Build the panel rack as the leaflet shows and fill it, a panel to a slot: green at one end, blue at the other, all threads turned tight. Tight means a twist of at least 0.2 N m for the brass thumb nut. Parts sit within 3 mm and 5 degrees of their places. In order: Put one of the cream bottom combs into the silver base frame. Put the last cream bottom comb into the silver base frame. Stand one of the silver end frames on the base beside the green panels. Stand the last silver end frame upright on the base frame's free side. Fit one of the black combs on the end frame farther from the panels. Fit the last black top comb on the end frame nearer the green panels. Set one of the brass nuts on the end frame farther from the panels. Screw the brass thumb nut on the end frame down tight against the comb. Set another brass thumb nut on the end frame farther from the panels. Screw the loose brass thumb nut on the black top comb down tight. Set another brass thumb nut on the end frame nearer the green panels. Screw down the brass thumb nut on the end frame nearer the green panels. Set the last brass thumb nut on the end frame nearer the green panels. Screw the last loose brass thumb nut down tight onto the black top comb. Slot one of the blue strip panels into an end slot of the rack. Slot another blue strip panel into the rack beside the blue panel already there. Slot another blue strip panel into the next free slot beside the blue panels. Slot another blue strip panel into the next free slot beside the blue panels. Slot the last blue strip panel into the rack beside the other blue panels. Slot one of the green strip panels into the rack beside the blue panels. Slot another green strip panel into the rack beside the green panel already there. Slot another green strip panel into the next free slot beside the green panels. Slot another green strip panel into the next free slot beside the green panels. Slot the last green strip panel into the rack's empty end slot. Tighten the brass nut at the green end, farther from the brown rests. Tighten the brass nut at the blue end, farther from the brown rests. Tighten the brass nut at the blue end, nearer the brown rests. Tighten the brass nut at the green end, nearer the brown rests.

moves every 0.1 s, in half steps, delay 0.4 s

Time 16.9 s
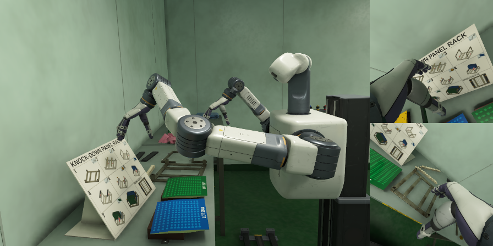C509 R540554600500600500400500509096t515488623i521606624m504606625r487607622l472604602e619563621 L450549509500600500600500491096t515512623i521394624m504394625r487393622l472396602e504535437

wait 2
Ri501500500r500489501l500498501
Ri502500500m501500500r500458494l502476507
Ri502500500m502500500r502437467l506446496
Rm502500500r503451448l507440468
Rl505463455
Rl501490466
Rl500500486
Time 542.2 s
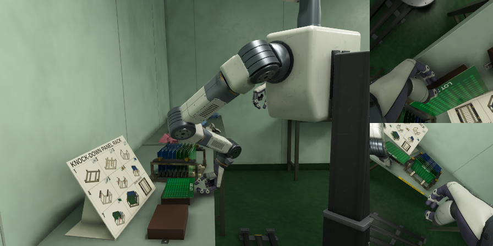C509 R601536607500600500400500509011t515534624i523560625m506560625r490540566l478539559e700491577 L509614534406534505466406502017t515469624i523437626m506437626r490460566l478461559e495534488

hold
hold
Lt500494500i500506500m500506500
hold
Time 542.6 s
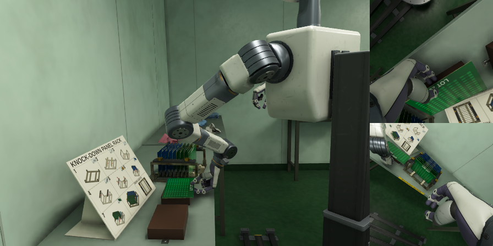C509 R601536607500600500400500509011t515534624i523560625m506560625r490540566l478539559e700491577 L506614534406534505466406502018t515469624i524437626m506437626r490460566l478461559e493533487

Li500506500m500506500
Lt500495500i500506500m500506500
Lt500496500i500506500m500506500
Lt500495500i500506499m500505499
L497486501498500492500t500497500i500502499m500502499
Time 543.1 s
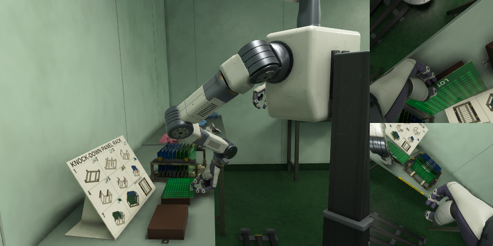C509 R601536607500600500400500509011t515534624i523560625m506560625r490540566l478539559e700491577 L506614534406534505466406502008t515465624i524442626m506442626r490460566l478461559e493533487

L494458501499500477500t501491497i499504498m500505497r500500499l501500499
L486432503499500463500t502483493i498508497m499508495r500500497l501500497
L474416502498500453500t503479491i497511496m499511494
L464412502496500446500r500500497l500500497
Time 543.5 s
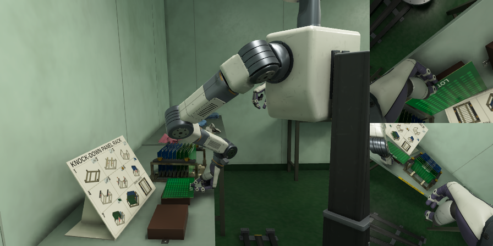C509 R601536607500600500400500509011t515534624i523560625m506560625r490540566l478539559e700491577 L506614534406535505465406502000t515461625i524447626m506447626r490460566l478461559e493533487

L457418502496500442500i497511495m499512494r500500497
L452430503496500439500l500500498
L446434504496498439500r500500497l501499498
L447434507498492443500
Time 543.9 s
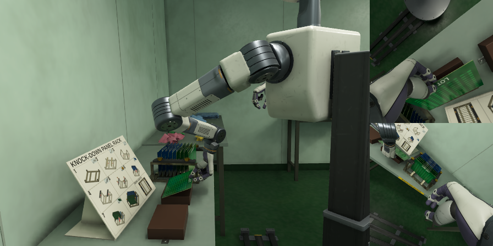C509 R601536607500600500400500509011t515534624i523560625m506560625r490540566l478539559e700491576 L503601535419558505442418503000t515459624i524448626m506447625r490460563l479461557e484525479

L448430513501482445500t503479491i498510496m499510495r500499497l500499498e482468466
L465426520503464456500
L488422528504442473500
L507424532501426484500r499499498l500499499
